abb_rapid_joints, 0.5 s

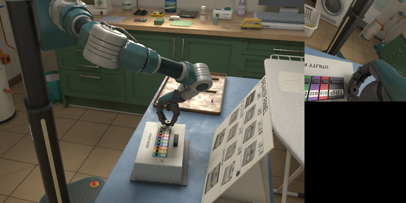R joints 83 94 -109 90 -58 85 53, 283 -461 96, -1 0 -100, -41 91 1, 17, tips 15 31 124, 24 61 125, 6 64 125, -10 43 56, -22 42 51. Torso joints 797. Base. Camera -199 -1265 695, 40 78 -48, 88 -47 -1
MoveAbsJ [82.9,94.1,-108.6,90.4,-57.6,85.2,53.3], vmax, fine, tool0;
g_MoveTo 16.5;
Set_thumb [15.2,31.2,123.5];
Set_index [24.2,61.1,124.7];
Set_middle [6.1,64.3,125.3];
Set_ring [-10.0,42.6,55.6];
Set_little [-22.0,41.8,50.6];
Set_torso [797.3];
Set_base [0.0,0.0,0.0];

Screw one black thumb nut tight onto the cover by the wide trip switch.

MoveAbsJ [74.8,111.8,-106.9,104.8,-48.2,44.3,96.7], vmax, fine, tool0;
g_MoveTo 1.9;
Set_thumb [15.4,51.1,116.5];
Set_index [22.1,53.3,122.1];
Set_middle [6.1,53.3,120.8];
Set_ring [-10.2,42.3,56.0];
Set_little [-21.3,41.1,51.0];
Set_base [0.2,-0.1,0.0];
